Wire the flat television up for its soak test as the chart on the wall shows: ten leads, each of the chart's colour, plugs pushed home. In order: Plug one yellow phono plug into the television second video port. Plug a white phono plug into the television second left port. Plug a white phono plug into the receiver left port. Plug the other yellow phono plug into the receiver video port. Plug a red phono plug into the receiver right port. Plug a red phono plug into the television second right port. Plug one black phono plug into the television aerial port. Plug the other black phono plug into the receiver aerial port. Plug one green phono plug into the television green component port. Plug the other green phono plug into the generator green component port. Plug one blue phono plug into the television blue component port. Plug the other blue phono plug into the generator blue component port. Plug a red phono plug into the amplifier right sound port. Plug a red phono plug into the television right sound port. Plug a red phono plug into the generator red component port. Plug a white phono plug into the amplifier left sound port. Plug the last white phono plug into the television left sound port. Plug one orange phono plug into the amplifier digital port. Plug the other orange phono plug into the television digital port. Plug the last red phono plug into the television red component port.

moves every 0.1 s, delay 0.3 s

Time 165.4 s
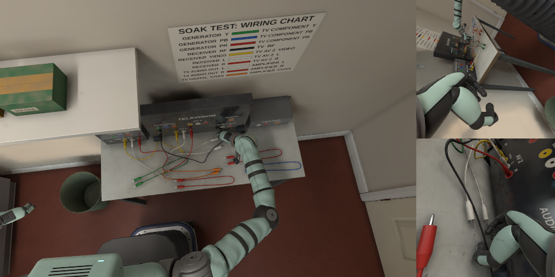C574 R519802341512598518417500555010t515523590i514556591m505536563e548744253 L324771263483591537409500459008t515476591i515446592m506464562e309673194

Ri500496501
Ri500496501
Rt500501500i501496501
Rt500503500i501496501
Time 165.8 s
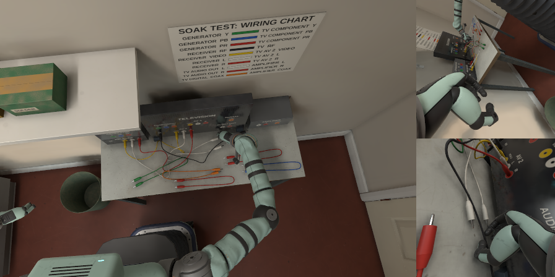C574 R519802341512598518417500555003t515528590i515551591m505536563e548744253 L324771263483591537409500459008t515476591i515446592m506464562e309673194

Ri501496501
Rt500504500i500496500
Rt500504500i500496500
Rt500504500i500496500
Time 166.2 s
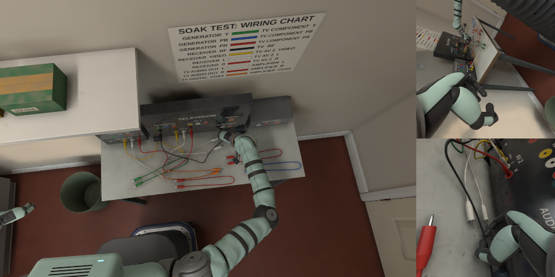C574 R519802342512598518417500555000t515529590i516547591m505536563e548744253 L324771263484591537409500459008t515476591i515446592m506464562e309673194

Rt500504500i500496500
Rt500500499i500500501
R501501499t501503498i501497499m500500499
Rt501505497i501496498m500500497
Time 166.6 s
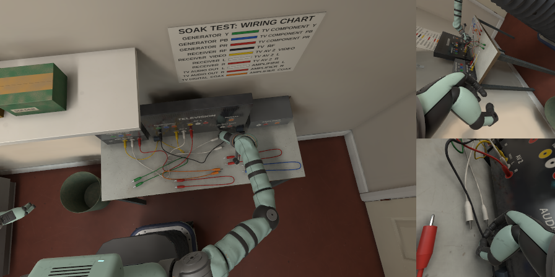C574 R519802341512598518417500555000t514531591i516544592m506536563e548744253 L324770263484591537409500459008t515476591i515446592m506464562e309673194

R501499498
R502491495500502500500m500500497
R504482491500504500500m500500497
R506480489500507500500t500504498
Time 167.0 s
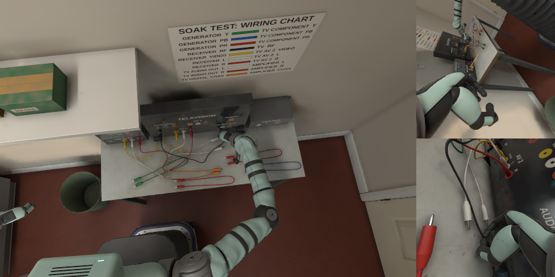C574 R519802341512598517417500555000t515532590i516544591m506536560e549744253 L324771263483591537409500459008t515476591i515446592m506464562e309673194

R507483488500511500500m500500497
R509488488500512501500
R511492489500511501500m500500498
R513494490500511500500m500501498
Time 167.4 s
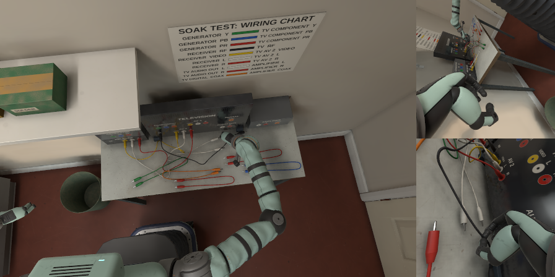C574 R522795337514598516423501564000t514531591i516544591m506536557e554737248 L324770263483591537409500459008t515476591i515446592m506464562e309673193

R514496491500511500500
R514497492500510500500
R514499492500510500500t501503499i500498499
R512504492500510500500m500500501
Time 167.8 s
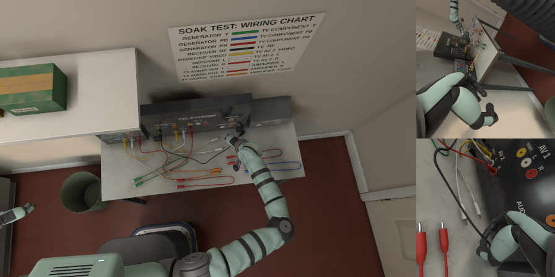C574 R527793333516598514434500575000t514532591i516543591m506537555e558733244 L324770263483591537409500459008t515476591i515446592m506464562e309673194

R509510492500508500500m500500502
R503515492500505500500
R499516494
R498509496t500500499i500502500m500500502
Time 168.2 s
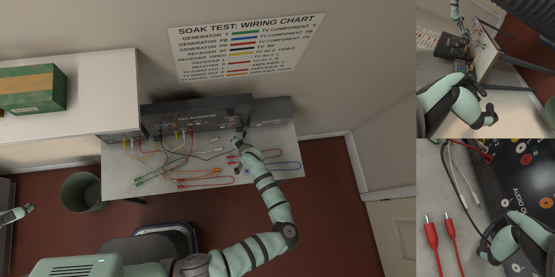C574 R532794330518598511446500584000t514531591i516544591m506537555e560730240 L324770263483591537409500459008t515476591i515446592m506464562e309673194

R499502498t500495500i499508501m500501503
Rt500491500i498512500m500499506
Ri498511500
hold
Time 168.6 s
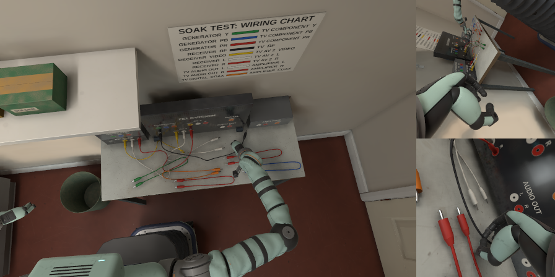C574 R532800328518598511449500586000t514531590i516545591m506537557e560733238 L324770263483591537409500459008t515476591i515446592m506464562e309673194

Ri500502500
hold
R500497499
R502489500
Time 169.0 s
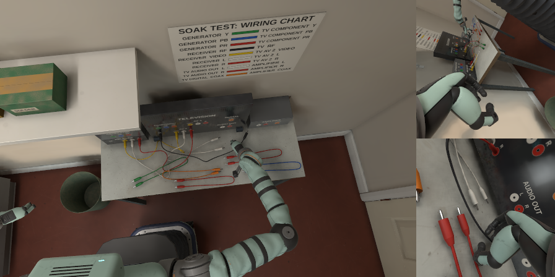C574 R532800328518598511449500586010t514523591i514556592m506536562e560733238 L324770263483591537409500459008t515476591i515446592m506464562e309673194

R505481502501500499500t500502500i500498500
R511479506502500497500t500503499i500498499m500500499
R519482510504500494500t500502500i500499500m499500500
R524488512505500492500t500502499i500498499
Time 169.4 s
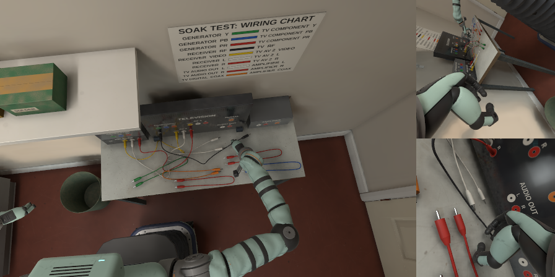C574 R533797328518598511449500586011t514523591i515556592m506536562e560732238 L324770263483591537409500459008t515476591i515446592m506464562e309673194

R526493513505500491500t500503499i500497499m500500498
R523495512505500492500t500499500i500500501m500501500
R518496509504500493500t500499501i500501501
R510497505
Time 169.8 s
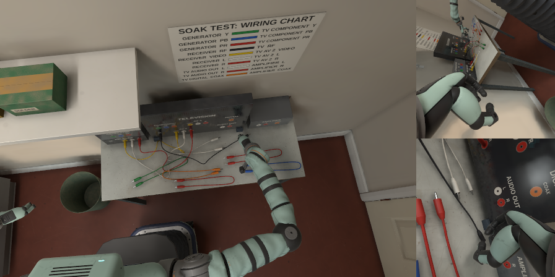C574 R542791333528595516449500586007t514525590i515554591m505536562e561728239 L324770263483591537409500459008t515476591i515446592m506464562e309673194

Rm500500501
hold
hold
R498498499500504501500t499494501i499505500
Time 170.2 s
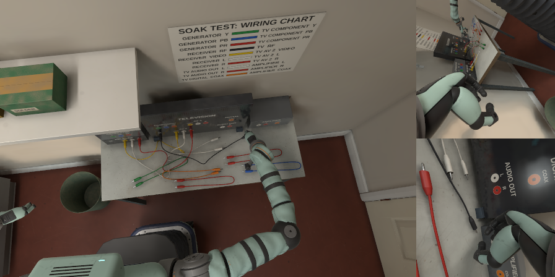C574 R549790337535592520449500586008t514525591i515555592m505537562e560729240 L324770263483591537409500459008t515476591i515446592m506464562e309673194

R496497500499507502500t499489500i499511500
R493496501498510503500t498485501i498515501
R491495501497512503500t499486504i499515504
R491495501497514504500t499489504i499510504
R491495501497515504500
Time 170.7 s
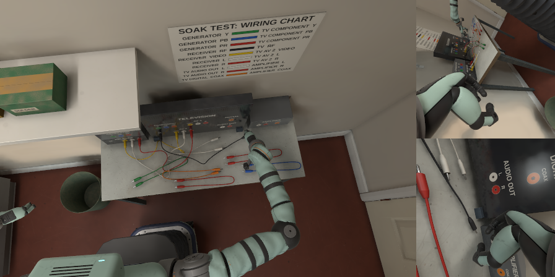C574 R548790337535592518453500588015t514520591i514559592m505537562e560729241 L324770263483591537409500459008t515476591i515446592m506464562e309673194

R491495501497513504500
R492496500497512504500
R493496500498510503500
R495497500498507502500
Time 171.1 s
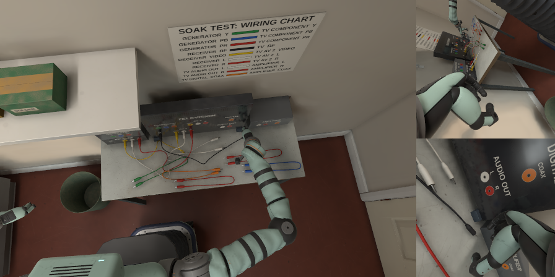C574 R544789338532595506473502596036t513506595i513574596m505537562e558731244 L324770263483591537409500459008t515476591i515446592m506464562e309673194

R498498500499504501500
hold
R500498499
hold
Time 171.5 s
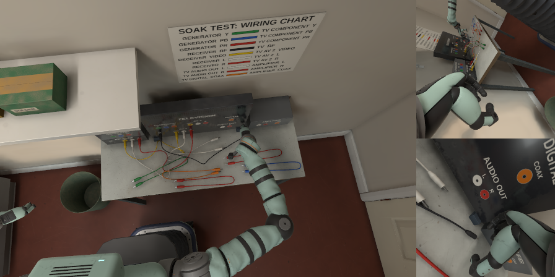C574 R541788338527596498487505599038t512505595i513574596m505537562e557732247 L324770263483591537409500459008t515476591i515446592m506464562e309673194

R500500499
R499510499500499501500
R499520498499499501500
R500523498
R500520499
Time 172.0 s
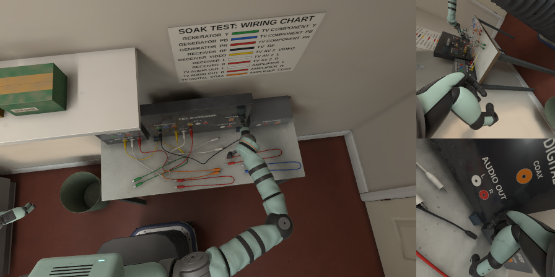C574 R541789338527596498488505599038t512505595i513574596m505537562e556734247 L324770263483591537409500459008t515476591i515446592m506464562e309673194

R500513495
R501505490
R501500488
R501498488
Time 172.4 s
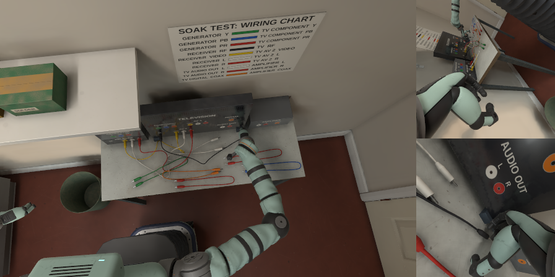C574 R540798338526596497488506599038t512505595i513574596m505537562e554738247 L324770263483591537409500459008t515476591i515446592m506464562e309673194

R501493492
R501488497500499500500t500503497i500497497
R501488500501497499500t501508495i501491495
R500492502502495498500t501512496i501488496
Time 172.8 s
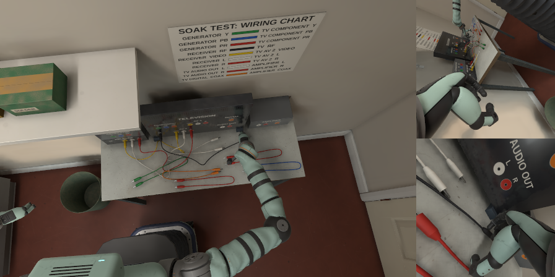C574 R541799333526596497488506599038t512505595i513574596m505537562e556737244 L324770263483591537409500459008t515476591i515446592m506464562e309673193

R500494502502494498500t501511498i501489498
R500495502501495498500t501510499i501490500
R500496502501495498500t501509500i500495500
R500496502502495498500i501495500
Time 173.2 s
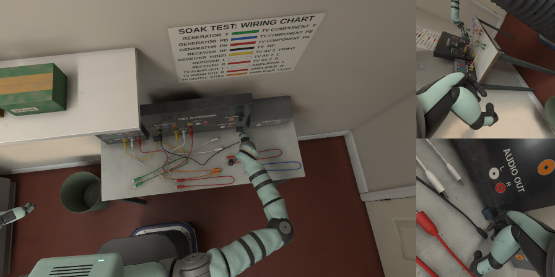C574 R541795333528596500483505599027t513511591i513566592m505537562e558735243 L324770263483591537409500459008t515476591i515446592m506464562e309673194

R500496501502495499500t499497500i500498499
R500496501501495499500t500497499i501495498m500500497
R501496502501495498500t500499499i500498500m500500501
R500496502502495498500t501503499m500500501
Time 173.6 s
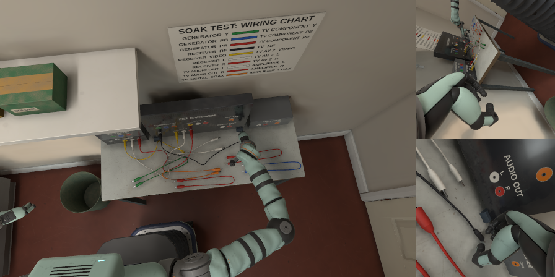C574 R541794335531595504476503597012t514522591i514557592m505537562e558734243 L324770263483591537409500459008t515476591i515446592m506464562e309673194

R500495501502495498500t501504500
R500495501502495498500t500501500i500498500
R500496502501495498500t500503499i501496498m500500498
R500496502501495499500t500499500i500499500m500500499
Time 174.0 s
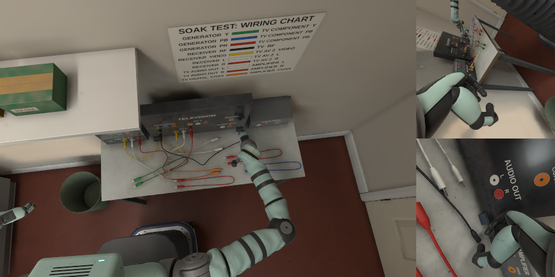C574 R541793336533594509468502595011t514521590i515554591m505536562e558733243 L324770263483591537409500459008t515476591i515446592m506464562e309673194

R501496502502495499500t500501500i500501500m500500501
R501496502502495498500m500500501
R500496501502496498500
R500495501502496498500
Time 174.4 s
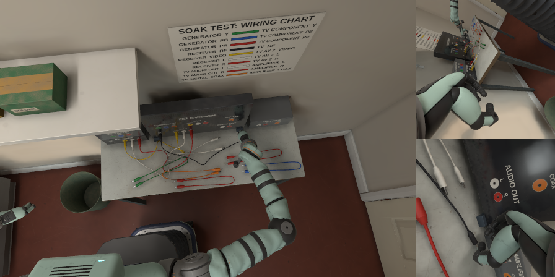C574 R541792337534593513461501592008t514524590i515552591m505536561e558732243 L324770263483591537409500459008t515476591i515446592m506464562e309673194

hold
R500498500500499500500
hold
hold
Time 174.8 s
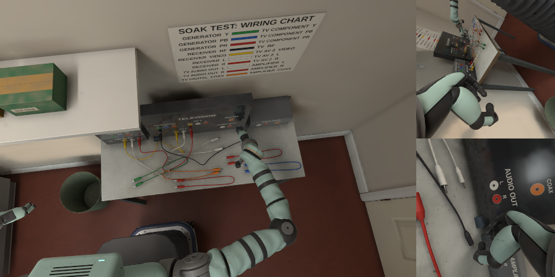C574 R542790339536591519455500589008t514524590i515554591m505536562e559731242 L324770263483591537409500459008t515476591i515446592m506464562e309673194

hold
R500510500500504500500t499496500i499504500
R501520500500507500500t500500501i500501500
R501522500500506499500t500501500i500499500
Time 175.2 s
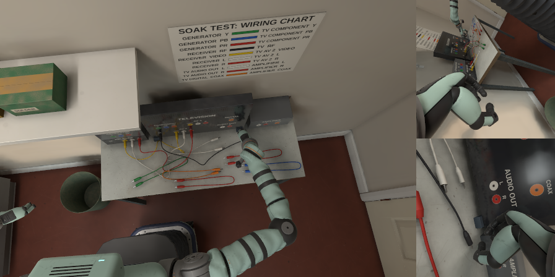C574 R542790339536591519454500589008t514524590i515554591m505536562e559731243 L324770263483591537409500459008t515476591i515446592m506464562e309673194

R501521499i500498500
R501514496500501500500
R502507495
R501502496
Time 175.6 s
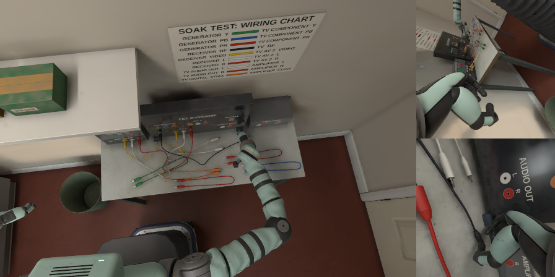C574 R542799339538591516461500592009t514524591i515555591m505536562e557737244 L324770263483591537409500459008t515476591i515446592m506464562e309673194

hold
hold
Rt500501500i500497500
Rt500503500i500495500
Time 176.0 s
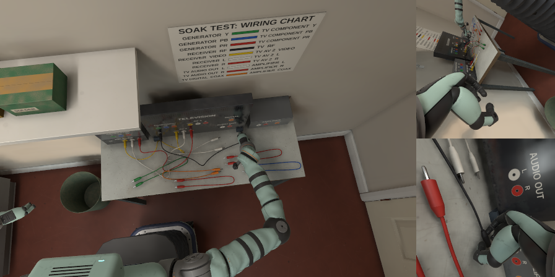C574 R542802338537591515461500592008t514525590i515555591m505536562e556740243 L324770263483591537409500459008t515476591i515446592m506464562e309673194

hold
Rt500503500i500496500
Ri500496500
Rt500502500i500496500
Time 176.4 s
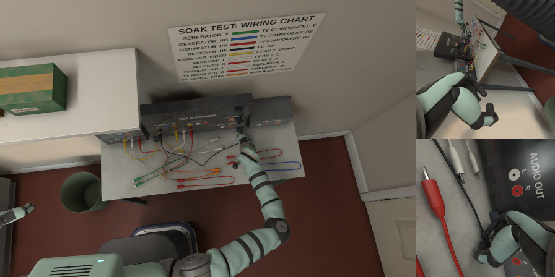C574 R542802338537591515461500592005t514527590i515552591m505536562e556740243 L324771263483591537409500459008t515476591i515446592m506464562e309673194

Rt500498500i500500501
Rt500501499i500498499m500500499
Rt501504497i501495497m500500497
Rt501507496i501493496
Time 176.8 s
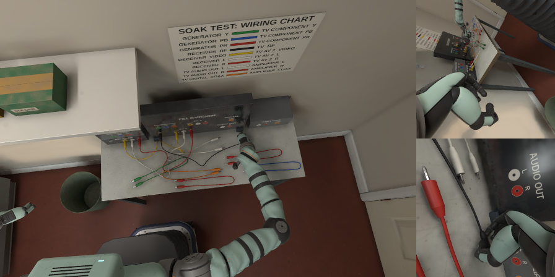C574 R542802338537591515461500592003t514528591i515550591m505536562e556740243 L324770263483591537409500459008t515476591i515446592m506464562e309673194

R501499499i501494497m500500497
R501491499t501507498i501493498m500500497
R500483499t501506498i501495498
R500480499t500503499i500497499m500500497
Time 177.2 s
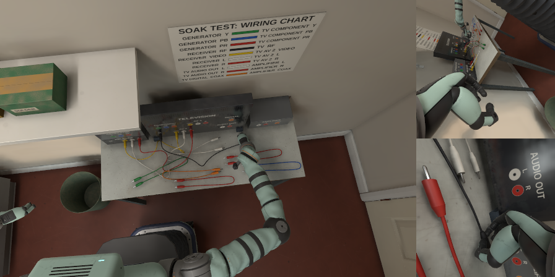C574 R543802338537591515461500592001t515528589i515549590m505536560e556740243 L324770263483591537409500459008t515476591i515446592m506464562e309673194

R500482499i500498499
R500488499m500500497
Rm500501498
hold
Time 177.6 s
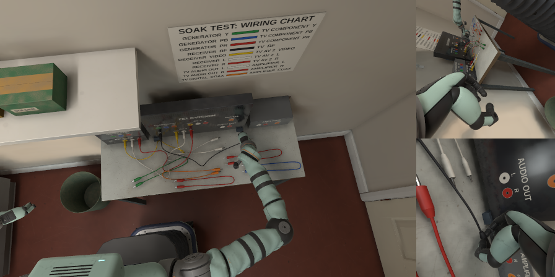C574 R543796338538591515461500592001t515528590i515548591m505537556e557736242 L324770263483591537409500459008t515476591i515446592m506464562e309673194

hold
hold
R496490499500496500500
R491481498500492500500
R485474497500488500500
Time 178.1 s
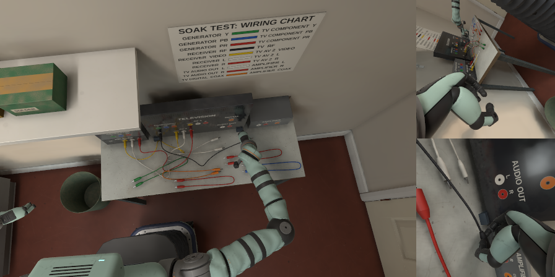C574 R543794338537591515461500592002t514528590i515549591m505537554e558735242 L324770263483591537409500459008t515476591i515446592m506464562e309673194

R479469496500485500500t501504499i501496499
R469470495500484501500i501495498
R461474494499484501500t501505498i501494498m500500499
R455483494499487500500t501506497i501494497
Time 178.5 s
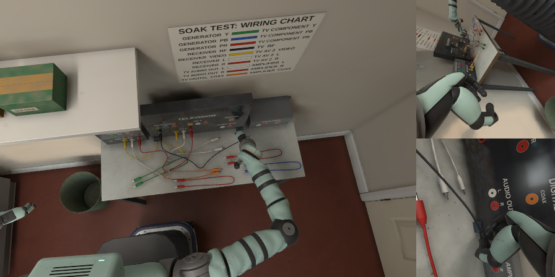C574 R538786337535591521449501586002t514528590i515549591m505537554e559729242 L324770263483591537409500459008t515476591i515446592m506464562e309673194

R451491493500489501500t501508497i501493497
R449496493500490501500t501508496i501493496
R449498493500491501500t501507497
R450498493500492500500t501505498i501496498
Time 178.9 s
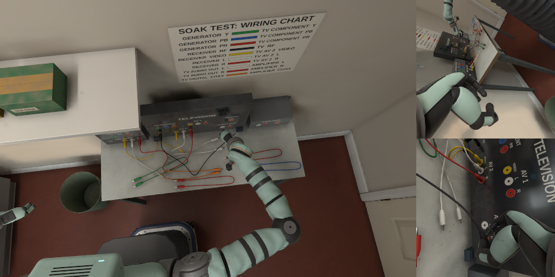C574 R519777335530591527431501573002t515528590i515548591m505537553e559724244 L324770263483591537409500459008t515476591i515446592m506464562e309673194

R450498492499492500500t500503499i500497499
R450499492499492501500
R450499493500492501500m500500501
R450498493500491501500i501497498e476520521
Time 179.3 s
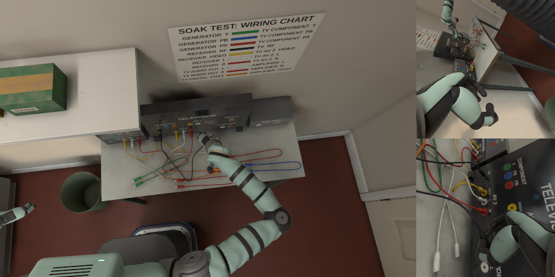C574 R497777333526592531422501563002t515528590i515548591m505537553e555731251 L324770263483591537409500459008t515476591i515446592m506464562e309673194

R450498492500491501500
R450499492500492500500
R451499493500491500500
R451498493500491501500
